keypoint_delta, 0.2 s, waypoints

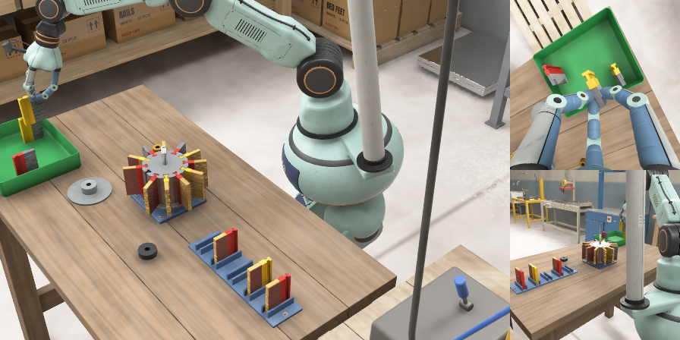R -578 950 1597, -32 93 -16, 32 27 91, 6, tips 0 -10 145, 15 9 146, -6 1 144. Base. Camera 1120, 0 60 80, 100 0 0

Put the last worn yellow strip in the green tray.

R502519499498499506494496494t500507497i487491493m511496494 B500500500
